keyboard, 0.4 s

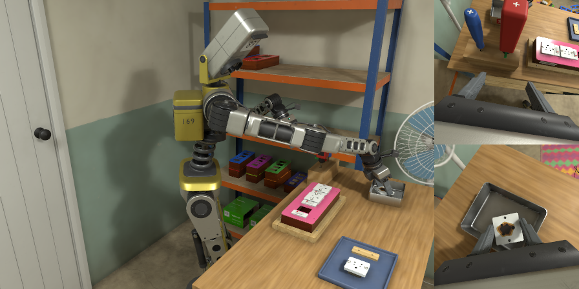R 652 670 1260, 49 87 9, 18 0 -98, 55. L 343 552 1466, 48 79 -39, -62 0 -78, 86. Base. Camera 715, 0 36 93, 100 1 0

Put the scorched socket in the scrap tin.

R> a1 f6 z10
